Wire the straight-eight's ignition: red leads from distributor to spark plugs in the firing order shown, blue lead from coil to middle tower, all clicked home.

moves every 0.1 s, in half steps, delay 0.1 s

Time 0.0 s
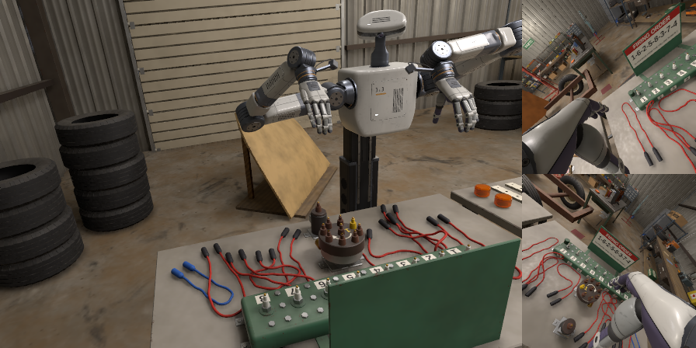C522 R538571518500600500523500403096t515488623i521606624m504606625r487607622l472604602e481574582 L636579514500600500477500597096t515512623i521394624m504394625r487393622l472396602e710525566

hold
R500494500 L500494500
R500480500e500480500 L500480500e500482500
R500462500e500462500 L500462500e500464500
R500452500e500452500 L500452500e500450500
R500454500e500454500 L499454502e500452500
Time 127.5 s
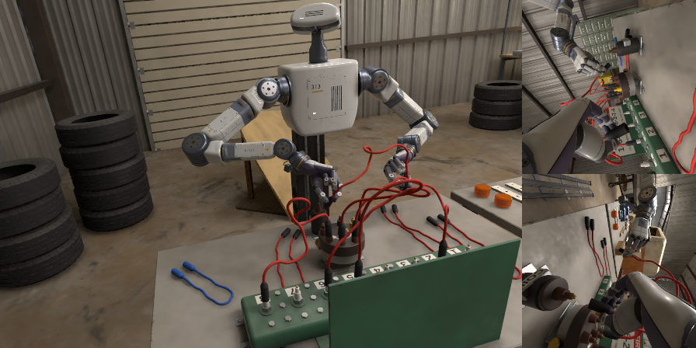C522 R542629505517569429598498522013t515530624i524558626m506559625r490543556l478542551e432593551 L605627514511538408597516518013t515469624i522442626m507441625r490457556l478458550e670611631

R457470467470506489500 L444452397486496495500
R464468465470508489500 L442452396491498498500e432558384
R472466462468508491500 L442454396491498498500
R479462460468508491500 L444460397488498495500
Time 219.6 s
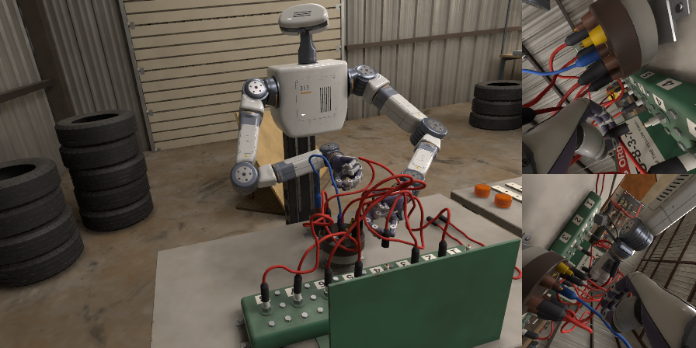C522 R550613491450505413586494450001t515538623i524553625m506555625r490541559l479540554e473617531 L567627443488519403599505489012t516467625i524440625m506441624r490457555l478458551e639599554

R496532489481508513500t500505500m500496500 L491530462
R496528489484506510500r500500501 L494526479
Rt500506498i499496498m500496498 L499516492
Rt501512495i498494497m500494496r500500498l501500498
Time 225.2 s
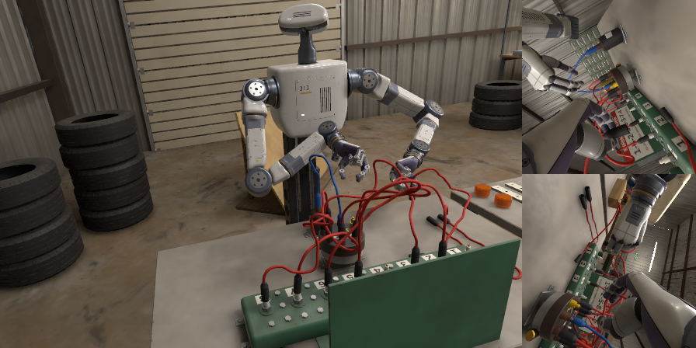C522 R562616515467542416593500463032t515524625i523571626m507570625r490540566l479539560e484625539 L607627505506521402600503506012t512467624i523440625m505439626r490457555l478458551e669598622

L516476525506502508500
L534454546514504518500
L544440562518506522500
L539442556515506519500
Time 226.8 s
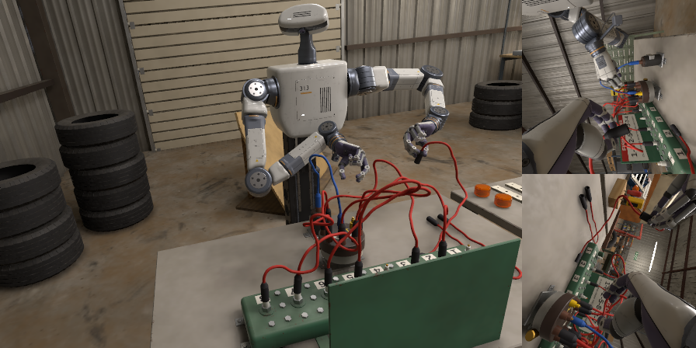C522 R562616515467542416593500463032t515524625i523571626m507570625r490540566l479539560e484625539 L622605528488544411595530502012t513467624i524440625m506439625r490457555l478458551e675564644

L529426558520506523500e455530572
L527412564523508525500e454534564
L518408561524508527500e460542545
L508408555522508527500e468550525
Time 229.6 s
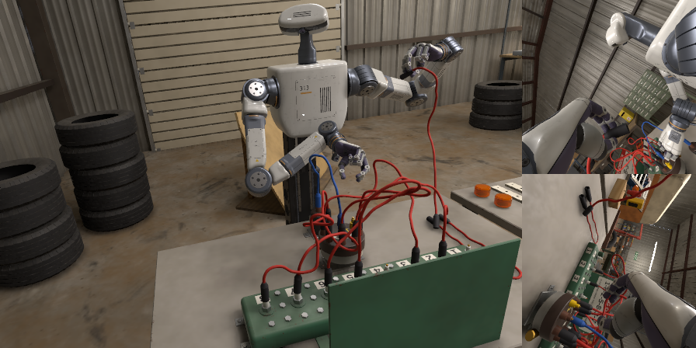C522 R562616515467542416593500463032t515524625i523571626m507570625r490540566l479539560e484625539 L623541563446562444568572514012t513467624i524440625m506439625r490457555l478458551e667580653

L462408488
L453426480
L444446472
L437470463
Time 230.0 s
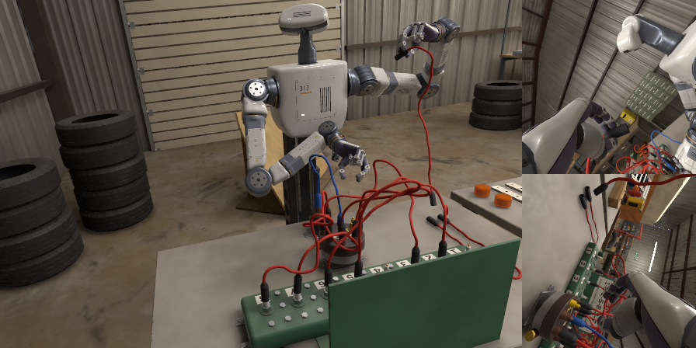C522 R562616515466542416593500463032t515524625i523571626m507570625r490540566l479539560e484625539 L617524561446562444568572514012t513467624i524440625m506440625r490457555l478458551e675569644

L434484460
L434494460
L435496462
L444496467
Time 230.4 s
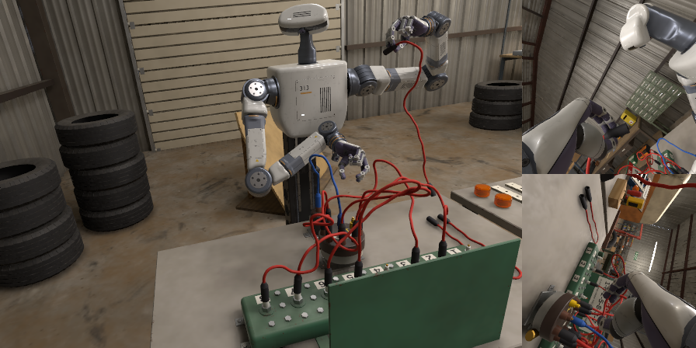C522 R562616515466542416593500463032t515524625i523571626m507570625r490540566l479539560e484625539 L602520553446562444568572514012t513467624i524440625m506440625r490457555l478458551e679557634

L457498473
L476498484
L490500494
hold
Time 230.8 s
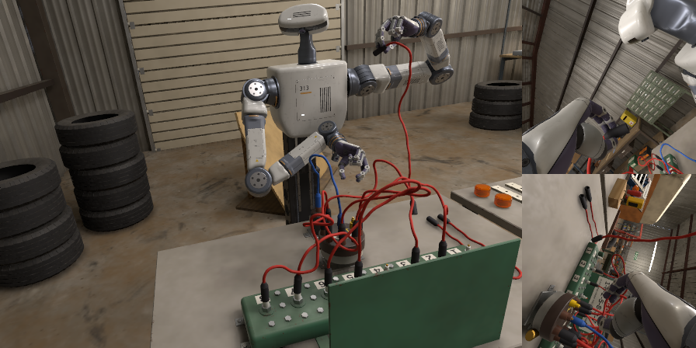C522 R562616515467542416593500463032t515524625i523571626m507570625r490540566l479539560e484625539 L595520548446562444568572514012t513467624i524440625m506440625r490457555l478458551e680552630

hold
hold
hold
hold
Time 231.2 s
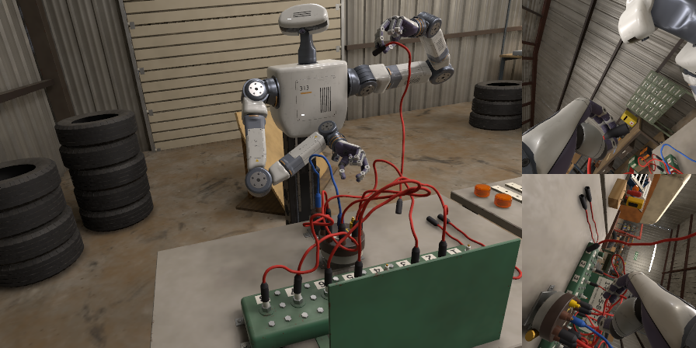C522 R562616515467542416593500463032t515524625i523571626m507570625r490540566l479539560e484625539 L595520548445562443568572514012t513467624i524440625m506440625r490457555l478458551e680552630

hold
hold
hold
hold
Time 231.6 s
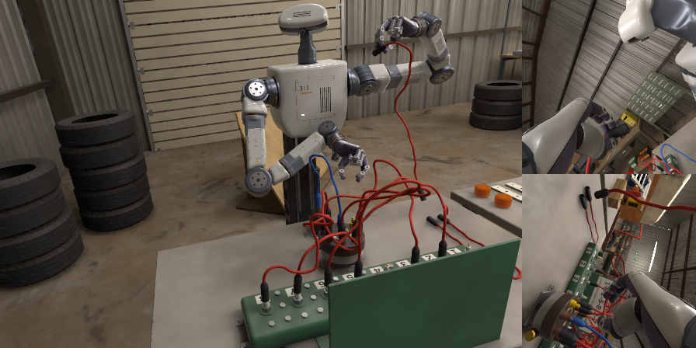C522 R562616515467542416593500463032t515524625i523571626m507570625r490540566l479539560e484625539 L595520548445562443568572514012t513467624i524440625m506440625r490457555l478458551e680552630

hold
hold
hold
hold
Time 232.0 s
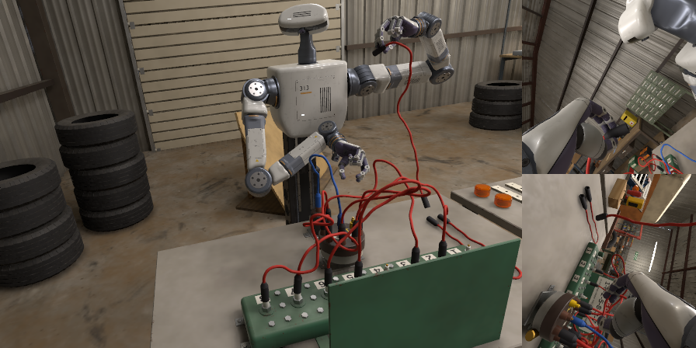C522 R562616515467542416593500463032t515524625i523571626m507570625r490540566l479539560e484625539 L595520548445562443568572514012t513467624i524440625m506440625r490457555l478458551e680552630

hold
hold
hold
hold
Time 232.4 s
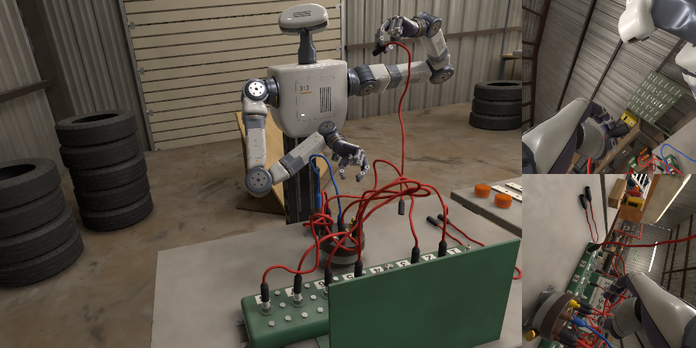C522 R562616515467542416593500463032t515524625i523571626m507570625r490540566l479539560e484625539 L595520548445562443568572514012t513467624i524440625m506440625r490457555l478458551e680552630

hold
hold
hold
hold
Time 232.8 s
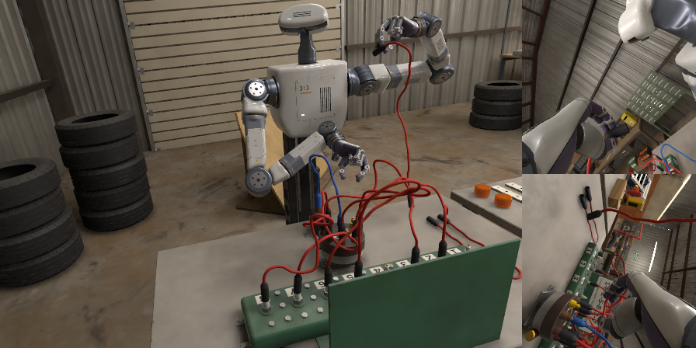C522 R562616515467542416593500463032t515524625i523571626m507570625r490540566l479539560e484625539 L595520548445562443568572514012t513467624i524440625m506440625r490457555l478458551e680552630

hold
hold
hold
hold
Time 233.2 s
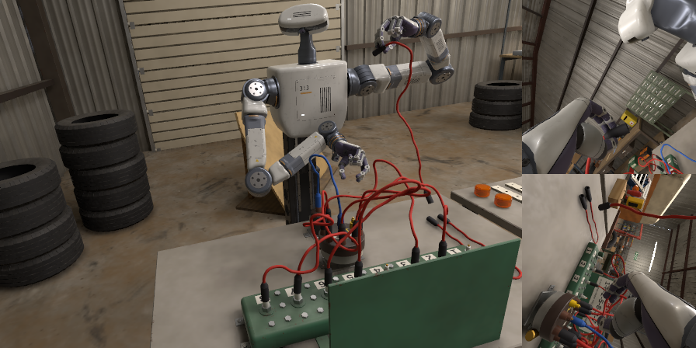C522 R562616515467542416593500463032t515524625i523571626m507570625r490540566l479539560e484625539 L595520548445562443568572514012t513467624i524440625m506440625r490457555l478458551e680552630

hold
hold
hold
hold
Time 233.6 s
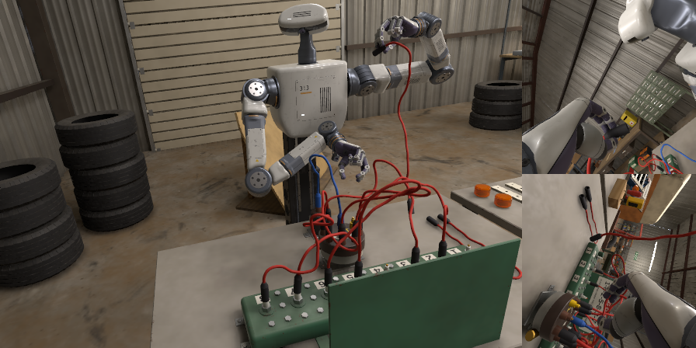C522 R562616515467542416593500463032t515524625i523571626m507570625r490540566l479539560e484625539 L595520548445562443568572514012t513467624i524440625m506440625r490457555l478458551e680552630

hold
hold
hold
hold
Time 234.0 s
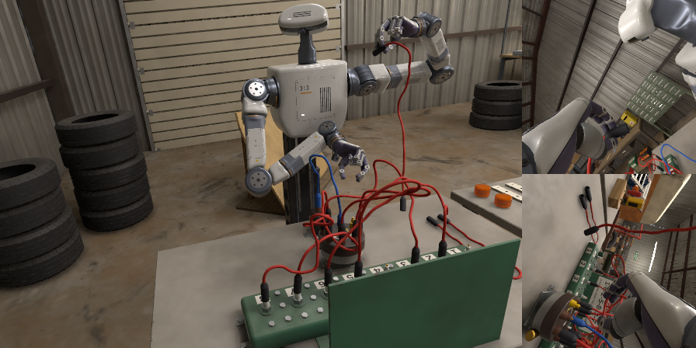C522 R562616515467542416593500463032t515524625i523571626m507570625r490540566l479539560e484625539 L595520548445562443568572514012t513467624i524440625m506440625r490457555l478458551e680552630

hold
hold
hold
hold
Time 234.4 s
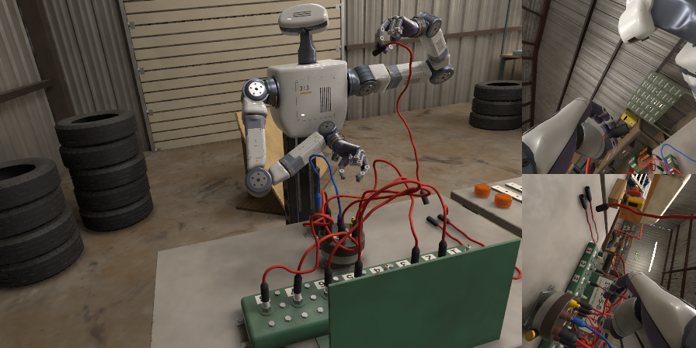C522 R562616515467542416593500463032t515524625i523571626m507570625r490540566l479539560e484625539 L595520548445562443568572514012t513467624i524440625m506440625r490457555l478458551e680552630

hold
hold
hold
hold
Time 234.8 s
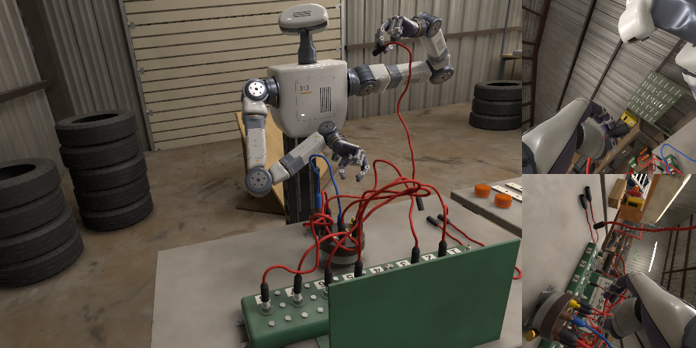C522 R562616515467542416593500463032t515524625i523571626m507570625r490540566l479539560e484625539 L595520548445562443568572514012t513467624i524440625m506440625r490457555l478458551e680552630

hold
hold
hold
hold
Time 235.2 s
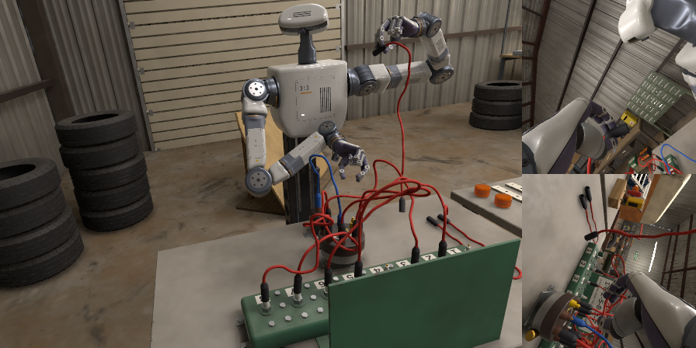C522 R562616515467542416593500463032t515524625i523571626m507570625r490540566l479539560e484625539 L595520548445562443568572514012t513467624i524440625m506440625r490457555l478458551e680552630

hold
hold
hold
hold
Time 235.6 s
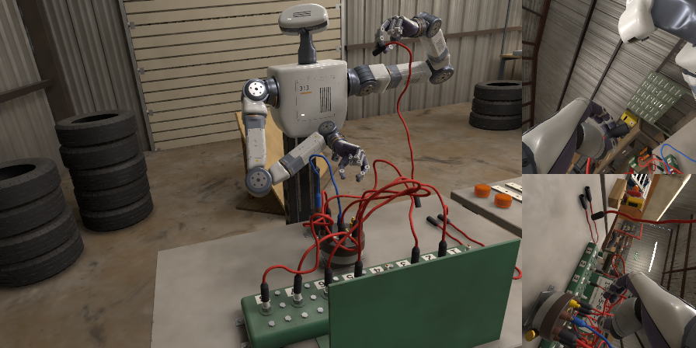C522 R562616515467542416593500463032t515524625i523571626m507570625r490540566l479539560e484625539 L595520548445562443568572514012t513467624i524440625m506440625r490457555l478458551e680552630

Lt501476491
hold
hold
hold
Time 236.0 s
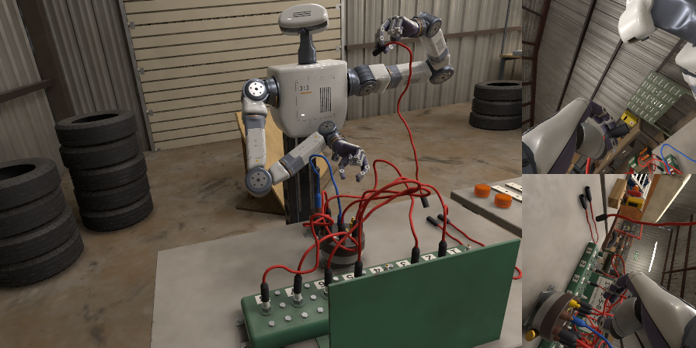C522 R562616515467542416593500463032t515524625i523571626m507570625r490540566l479539560e484625539 L595520548445562443568572514012t513467624i524440625m506440625r490457555l478458551e680552630

hold
hold
hold
hold
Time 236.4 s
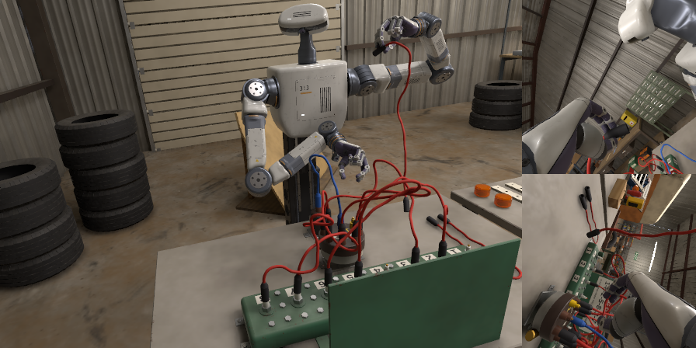C522 R562616515467542416593500463032t515524625i523571626m507570625r490540566l479539560e484625539 L595520548445562443568572514012t513467624i524440625m506440625r490457555l478458551e680552630

hold
hold
hold
hold
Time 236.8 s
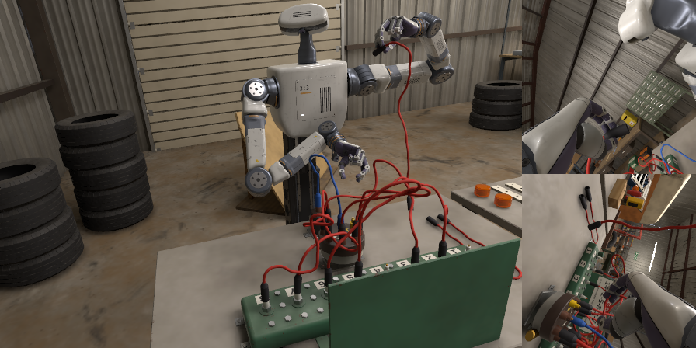C522 R562616515467542416593500463032t515524625i523571626m507570625r490540566l479539560e484625539 L595520548445562443568572514012t513467624i524440625m506440625r490457555l478458551e680552630

hold
hold
hold
hold
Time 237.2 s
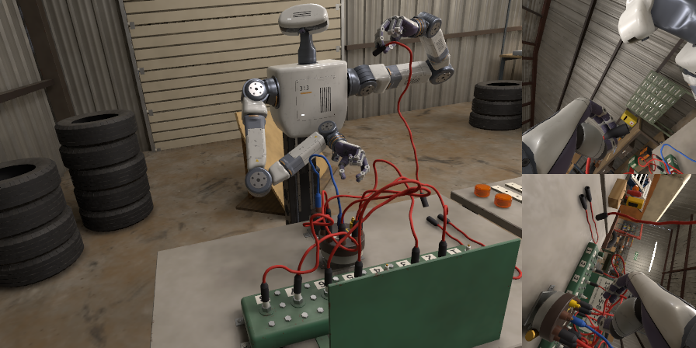C522 R562616515467542416593500463032t515524625i523571626m507570625r490540566l479539560e484625539 L595520548445562443568572514012t513467624i524440625m506440625r490457555l478458551e680552630

hold
hold
hold
hold
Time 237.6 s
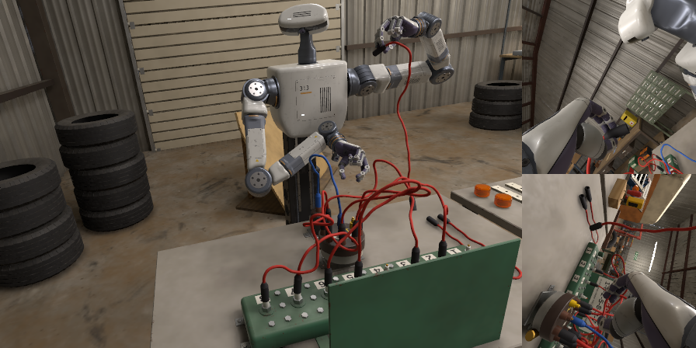C522 R562616515467542416593500463032t515524625i523571626m507570625r490540566l479539560e484625539 L595520548445562443568572514012t513467624i524440625m506440625r490457555l478458551e680552630

hold
hold
hold
L495504514
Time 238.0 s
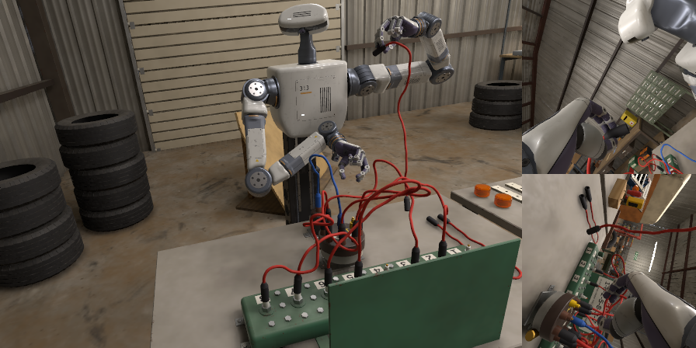C522 R562616515467542416593500463032t515524625i523571626m507570625r490540566l479539560e484625539 L595520548445562443568572514012t513467624i524440625m506440625r490457555l478458551e680552630

L489510528
L484516539
L484520542
L488524535
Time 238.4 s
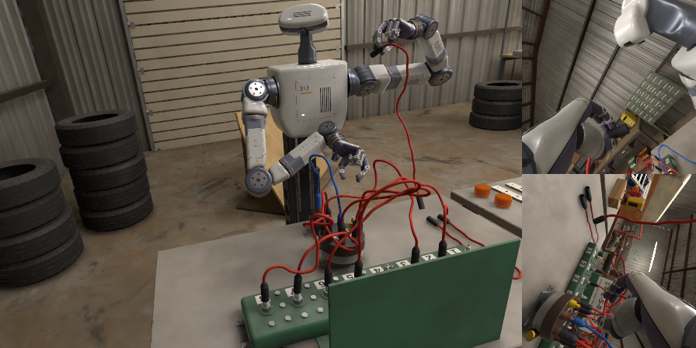C522 R562616515467542416593500463032t515524625i523571626m507570625r490540566l479539560e484625539 L593521553446562443568572514012t513467624i524440625m506440625r490457555l478458551e679555632

L494528522
L498528509
L502528501e491512519
L504526498
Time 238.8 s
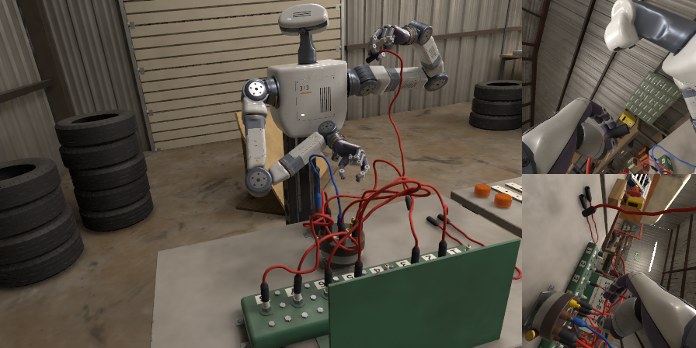C522 R562616515467542416593500463032t515524625i523571626m507570625r490540566l479539560e484625539 L592526558446562443568572514012t513467624i524440625m506440625r490457555l478458551e678561637

L507526495
L513528485
L524530470
L539530447t503476491
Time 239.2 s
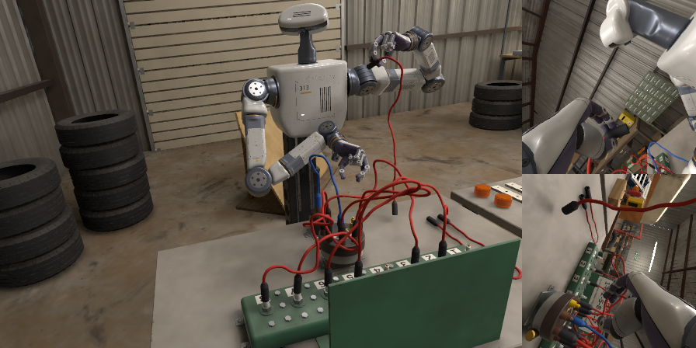C522 R562616515467542416593500463032t515524625i523571626m507570625r490540566l479539560e484625539 L593531557445562443568572514012t513467624i524440625m506440625r490457555l478458551e677563640

L549526429
L556522419
L557520417
L559522418
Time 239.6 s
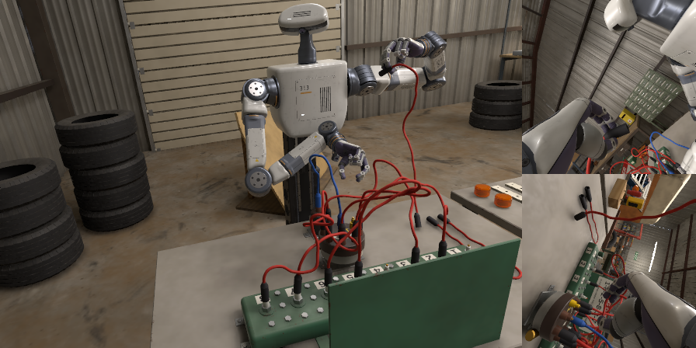C522 R562616515467542416593500463032t515524625i523571626m507570625r490540566l479539560e484625539 L601537544445562444568572514012t513467624i524440625m506440625r490457555l478458551e678561637

L559526418
L561536418503500497500
L564544418
L567556418504500495500
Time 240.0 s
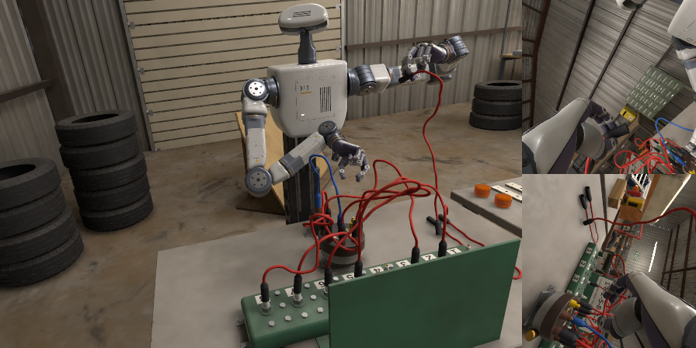C522 R562616515467542416593500463032t515524625i523571626m507570625r490540566l479539560e484625539 L612542528445562444568572514012t513467624i524440625m506440625r490457555l478458551e680554629

L569564419504502495500
L567568421505502494500e503452439
L569570422505502494500e500446431
L568574426508502494500e495444424
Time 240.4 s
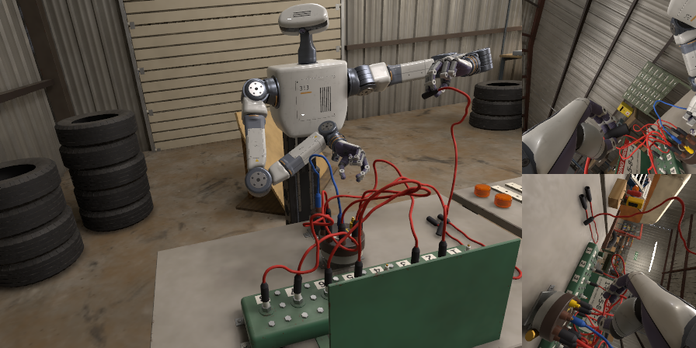C522 R562616515467542416593500463032t515524625i523571626m507570625r490540566l479539560e484625539 L626555511446566447570570515012t513467624i524440625m506440625r490457555l478458551e681544615

L565582435511502491500e492454418
L563592449516504488500e488458420
L559600467519506485500e487470424
L553608485523508483500e483470429
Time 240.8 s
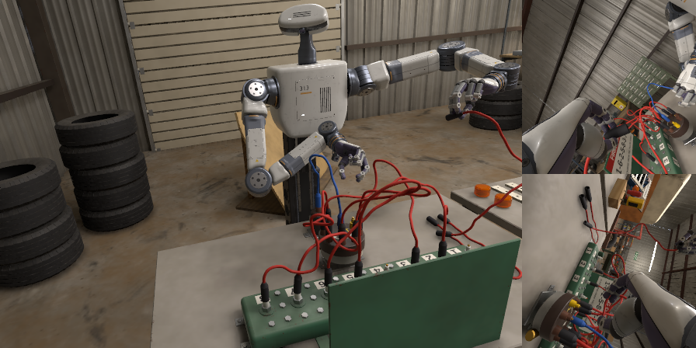C522 R562616515467542416593500463032t515524625i523571626m507570625r490540566l479539560e484625539 L637569500449572453574565518012t513467624i524440625m506440625r490457555l478458551e679537604

L545612500526508480500
L540614512527508478500
L535612518527508478500e485498444
L526608531528508480500e484494451
